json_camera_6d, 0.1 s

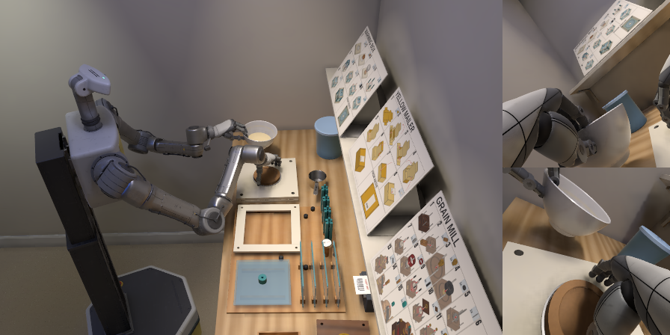R 66 27 2159, 5 74 68, 54 -59 60, 104, tips 7 -23 126, 25 125 127, 6 126 128, -12 126 123. L -35 -145 2239, 74 35 57, -60 72 34, 0, tips 18 -44 133, 26 -61 135, 7 -59 135, -11 -47 60. Base. Camera 1432, -6 -78 -63
{"right": {"position": [0.066, 0.027, 2.159], "rotation": [-0.841, -0.332, 0.427, 0.538, -0.591, 0.601], "gripper": 0.104, "thumb": [0.007, -0.023, 0.126], "index": [0.025, 0.125, 0.127], "middle": [0.006, 0.126, 0.128], "ring": [-0.012, 0.126, 0.123]}, "left": {"position": [-0.035, -0.145, 2.239], "rotation": [0.291, 0.599, -0.746, -0.602, 0.720, 0.344], "gripper": 0.000, "thumb": [0.018, -0.044, 0.133], "index": [0.026, -0.061, 0.135], "middle": [0.007, -0.059, 0.135], "ring": [-0.011, -0.047, 0.060]}, "base": [0.000, 0.000, 0.000]}

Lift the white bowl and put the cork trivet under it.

{"right": {"position": [0.065, 0.019, 2.152], "rotation": [-0.841, -0.332, 0.427, 0.538, -0.591, 0.601], "gripper": 0.104, "thumb": [0.007, -0.024, 0.126], "index": [0.025, 0.125, 0.127], "middle": [0.006, 0.126, 0.127], "ring": [-0.011, 0.126, 0.123]}, "left": {"position": [-0.036, -0.147, 2.237], "rotation": [0.291, 0.599, -0.746, -0.593, 0.725, 0.351], "gripper": 0.000, "thumb": [0.020, -0.075, 0.117], "index": [0.023, -0.047, 0.130], "middle": [0.005, -0.041, 0.124], "ring": [-0.011, -0.046, 0.060]}, "base": [0.000, 0.000, 0.000]}
